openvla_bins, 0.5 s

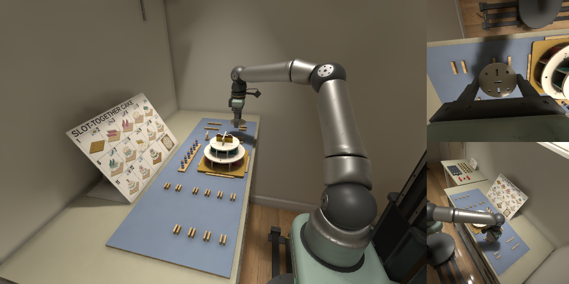R 121 -101 979, 3 88 48, -26 47 -85, 81. Base. Camera 518, -3 -86 -50

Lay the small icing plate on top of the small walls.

96 136 40 124 128 129 173 128 128 128
